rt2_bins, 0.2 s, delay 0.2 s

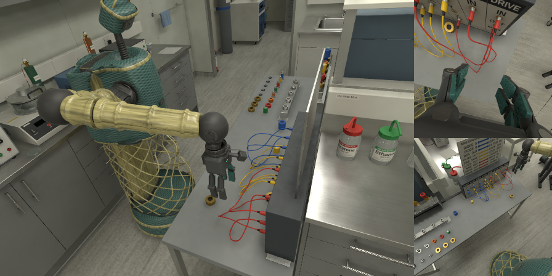R 729 -622 249, 4 1 -100, -14 -99 -1, 69. Camera 915 -1163 875, -30 74 -60, 95 28 -12

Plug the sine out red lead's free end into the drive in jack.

0 120 129 141 128 130 127 0
